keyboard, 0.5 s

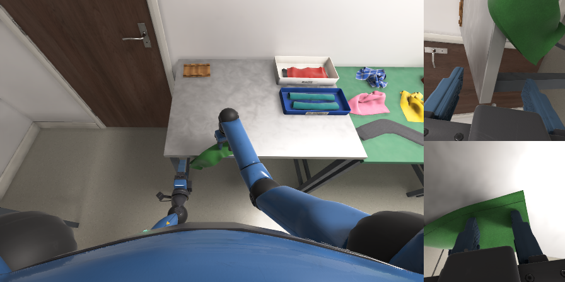R 65 814 446, 0 100 1, 93 0 36, 44. L -130 821 323, -1 31 95, 0 95 -31, 80. Base. Head 0 60. Camera 830, 0 87 50, 100 0 0

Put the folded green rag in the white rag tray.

R> d22 w21 q6
